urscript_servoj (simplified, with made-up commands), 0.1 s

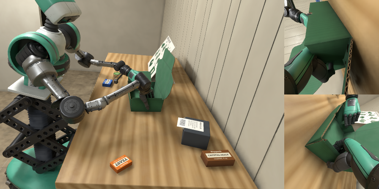R joints 59 34 -40 90 77 -75 -67, 588 -103 31, 33 2 -94, -9 100 -1, 30, tips 13 29 124, 21 75 125, 4 74 125, -12 73 122, -28 74 109. L joints 28 45 -32 117 32 -29 -53, 595 126 47, 89 8 -44, -13 99 -10, 0, tips 15 -38 106, 19 -51 108, 6 -45 63, -10 -43 56, -22 -42 51. Torso joints 168. Base. Camera 489 -1099 589, 6 90 -44, 100 -2 9
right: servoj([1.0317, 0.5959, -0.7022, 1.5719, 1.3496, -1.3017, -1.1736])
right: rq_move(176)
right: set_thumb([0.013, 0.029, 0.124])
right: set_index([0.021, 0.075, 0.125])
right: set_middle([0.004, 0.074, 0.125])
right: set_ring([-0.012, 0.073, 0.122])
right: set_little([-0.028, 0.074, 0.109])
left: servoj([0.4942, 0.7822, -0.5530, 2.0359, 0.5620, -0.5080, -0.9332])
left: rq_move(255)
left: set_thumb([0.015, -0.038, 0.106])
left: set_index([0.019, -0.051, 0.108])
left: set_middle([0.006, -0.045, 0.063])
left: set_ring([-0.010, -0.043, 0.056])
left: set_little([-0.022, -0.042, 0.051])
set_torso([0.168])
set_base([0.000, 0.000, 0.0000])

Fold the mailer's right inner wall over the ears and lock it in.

right: servoj([1.0671, 0.5653, -0.7300, 1.5272, 1.3504, -1.3552, -1.1498])
right: rq_move(205)
right: set_thumb([0.016, 0.036, 0.122])
right: set_index([0.021, 0.077, 0.125])
right: set_middle([0.004, 0.076, 0.125])
right: set_little([-0.028, 0.075, 0.109])
left: servoj([0.4709, 0.7737, -0.5500, 2.0264, 0.5272, -0.4692, -0.9441])
left: set_thumb([0.018, -0.054, 0.095])
left: set_index([0.022, -0.037, 0.097])
left: set_ring([-0.010, -0.044, 0.056])
left: set_little([-0.021, -0.041, 0.051])
set_base([0.000, 0.000, 0.0002])
